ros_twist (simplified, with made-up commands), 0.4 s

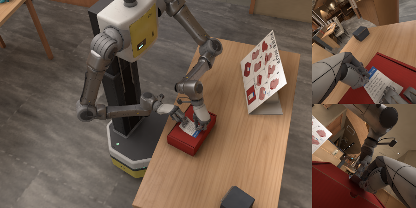R 458 -157 103, 79 -2 -61, 61 -2 79, 0, tips 17 43 134, 25 57 135, 6 56 134, -11 47 60. L 541 -147 105, -14 0 -99, -93 35 13, 0, tips 18 -45 133, 26 -55 135, 6 -54 134, -11 -45 65. Base. Camera 1010 -1064 1592, -39 49 -78, 82 57 -5

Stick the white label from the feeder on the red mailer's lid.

right_twist: {linear: {x: 0.006, y: 0.001, z: 0.009}, angular: {x: 0.00, y: 0.00, z: 0.00}}
right_gripper: {position: 0.001}
right_thumb: {thumb_x: 0.001, thumb_y: -0.010, thumb_z: 0.001}
right_index: {index_x: 0.000, index_y: 0.009, index_z: 0.001}
right_middle: {middle_x: 0.000, middle_y: 0.008, middle_z: 0.002}
right_ring: {ring_x: 0.000, ring_y: 0.000, ring_z: 0.000}
left_twist: {linear: {x: -0.002, y: -0.014, z: -0.059}, angular: {x: 0.00, y: 0.00, z: 0.00}}
left_gripper: {position: 0.000}
left_thumb: {thumb_x: 0.000, thumb_y: 0.000, thumb_z: 0.000}
left_index: {index_x: 0.000, index_y: 0.000, index_z: 0.000}
left_middle: {middle_x: 0.000, middle_y: 0.000, middle_z: 0.000}
left_ring: {ring_x: 0.000, ring_y: 0.000, ring_z: 0.000}
cmd_vel: {linear: {x: 0.000, y: 0.000}, angular: {z: 0.000}}
